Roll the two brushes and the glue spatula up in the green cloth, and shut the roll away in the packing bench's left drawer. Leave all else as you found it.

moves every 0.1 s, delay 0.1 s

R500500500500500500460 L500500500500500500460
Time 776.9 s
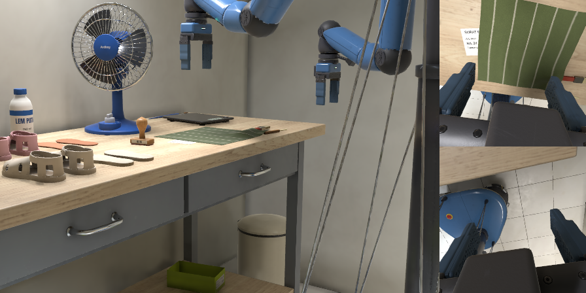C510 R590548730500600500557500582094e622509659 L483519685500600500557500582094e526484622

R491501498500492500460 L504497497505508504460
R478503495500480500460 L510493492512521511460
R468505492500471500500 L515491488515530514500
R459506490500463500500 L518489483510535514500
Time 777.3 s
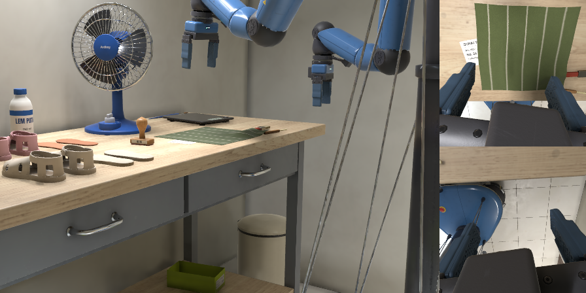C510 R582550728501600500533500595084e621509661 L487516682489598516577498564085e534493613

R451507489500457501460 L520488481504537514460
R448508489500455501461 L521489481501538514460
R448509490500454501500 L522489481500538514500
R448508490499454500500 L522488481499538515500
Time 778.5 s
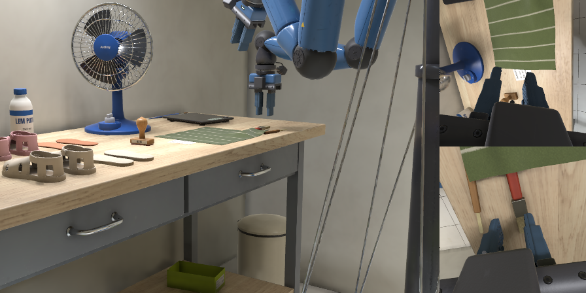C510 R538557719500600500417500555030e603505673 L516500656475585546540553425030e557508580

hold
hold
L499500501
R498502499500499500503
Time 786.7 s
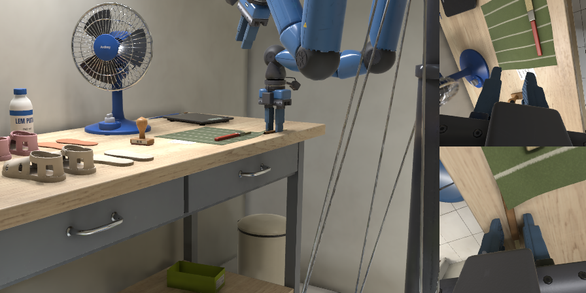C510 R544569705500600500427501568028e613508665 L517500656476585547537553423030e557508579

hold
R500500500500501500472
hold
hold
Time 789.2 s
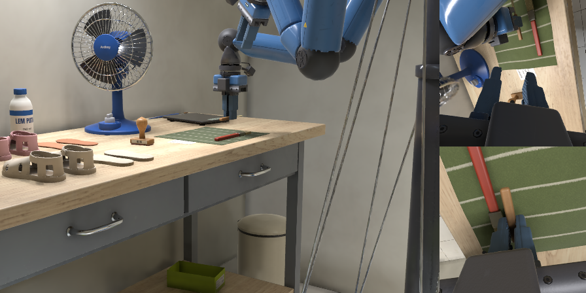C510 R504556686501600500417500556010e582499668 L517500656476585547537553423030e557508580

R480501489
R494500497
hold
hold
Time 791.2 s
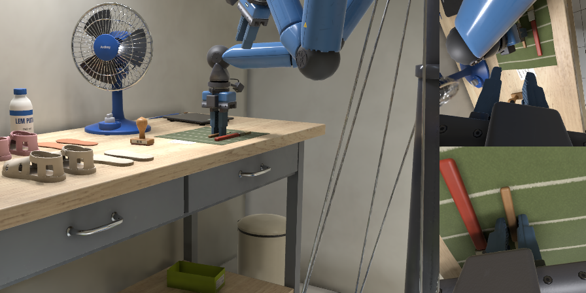C510 R500568685500600500417500555016e578496669 L517500656476585547537553423030e557508579

R503467505500501500500
R509462516501503501500
R516464527501505501500
R522471536502506500500
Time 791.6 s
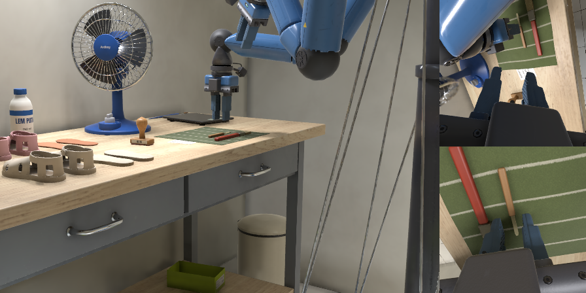C510 R504553691499600501419498559026e582498670 L517500656476585547537553423030e557508579

R525479542502506500500
R526483544502505500500
R526484544502505500500
R527484544502506501500
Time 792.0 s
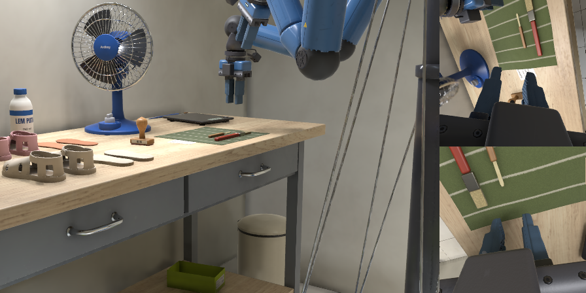C510 R515544710498600504424496565026e588500675 L517500656476585547537553423030e557508579

R526483543502506501500
R526483543502505501500
R526483544502505501500
R526483544502506501500
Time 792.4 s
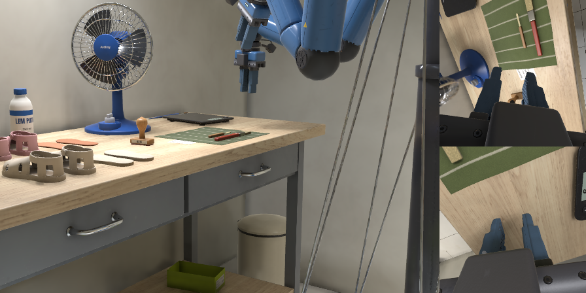C510 R527537730496600507430493571026e592500681 L517500656476585547537553423030e557508579

R525482543502506501500
R525483543502505501500
R525483544503505502500
R525483544503505502500
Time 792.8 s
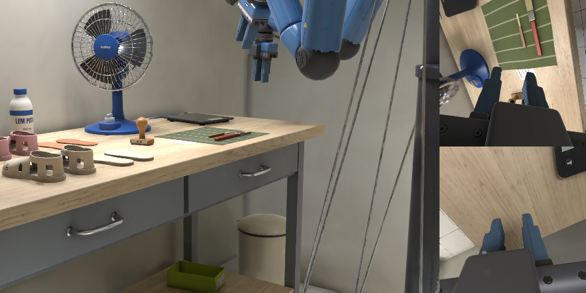C510 R538529749494599510437489577026e594498689 L517500656476585547537553423030e557508579

R526482543503505501500
R526483543502506501500
R525483543502506501500
R525483543501505500500
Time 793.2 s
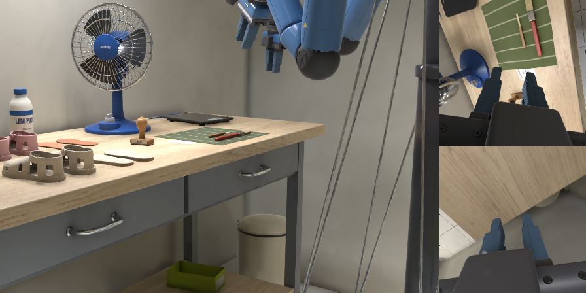C510 R550522769493599514444485581026e595494700 L517500656476585547537553423030e557508579

R526483543500505500500
R526483543501505501500
R526482543502506501500
R526482543502506502500
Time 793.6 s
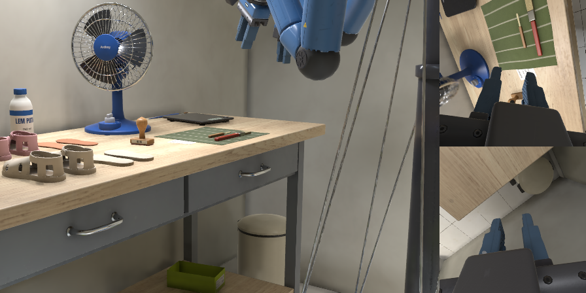C510 R561514788493599515451484585026e597487713 L517500656476585547537553423030e557508579

R526482543502505502500
R526483543502505501500
R525483542502505501500
R523484538501504501500
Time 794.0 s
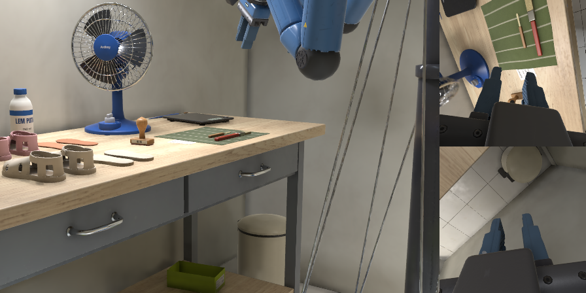C510 R573506807492598518458481589026e601476726 L517500656476585547537553423030e557508579

R519486532501502501500
R511492519501501501500
hold
hold
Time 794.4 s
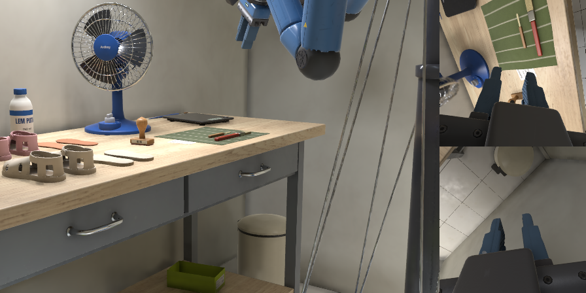C510 R578503817491598518460480589026e603469732 L517500656476585547537553423030e557508579

hold
hold
hold
B501499503
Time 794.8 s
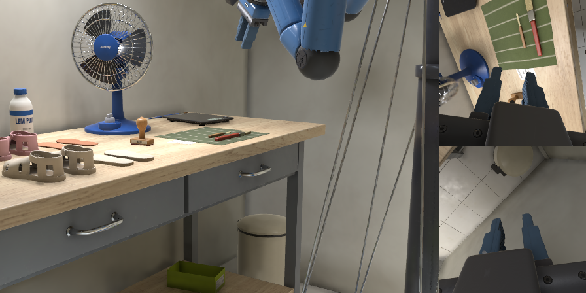C510 R578503816491598519460480589026e603469732 L517500656476585547537553423030e557508579

B504494513
B508488528
B513482542
B516478553
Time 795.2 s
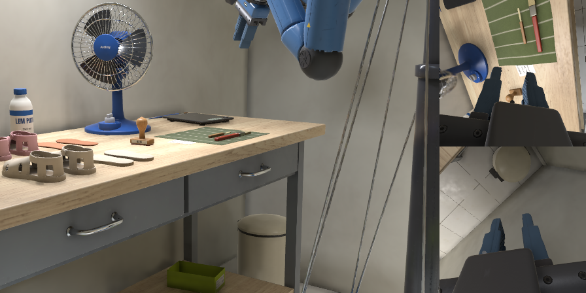C510 R562502818490598518453479586026e593469736 L513500653472585545543553427030e559508581

B519475562
R499501502 B521473568
B522471570
B522472570
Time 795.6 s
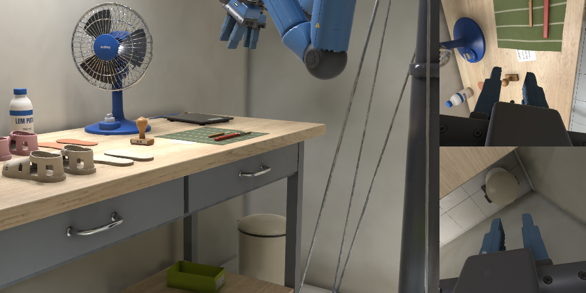C510 R517503820487598515437480575026e565469746 L503500649464585538557553437030e563508587

B521474567
B518476560
B515479551
B512484539
